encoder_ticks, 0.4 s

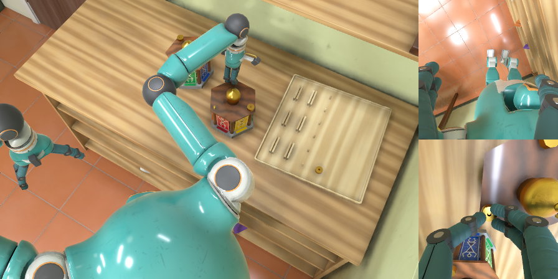R joints 113 10 100 95 87 98 -30, 453 -467 159, -3 3 -100, -63 78 4, 6, tips 0 -12 145, 12 11 146, -12 11 147. L joints 130 72 -58 121 -47 106 -1, 300 146 376, 0 0 -100, 0 -100 0, 126, tips 0 75 145, 12 -74 147, -12 -74 147. Torso joints 437. Base. Camera -225 -51 1257, 41 -19 -89, -47 -88 -3
3338,2161,3191,3127,3034,3164,1701,6,0,-12,145,12,11,146,-12,11,147,3533,2862,1389,3421,1515,3255,2036,126,0,75,145,12,-74,147,-12,-74,147,437,0,0,2048

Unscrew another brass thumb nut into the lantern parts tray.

3341,2160,3192,3155,3055,3164,2298,6,0,-12,145,12,11,146,-12,12,147,3532,2861,1389,3421,1515,3255,2036,126,0,75,145,12,-74,147,-12,-74,147,437,0,0,2048
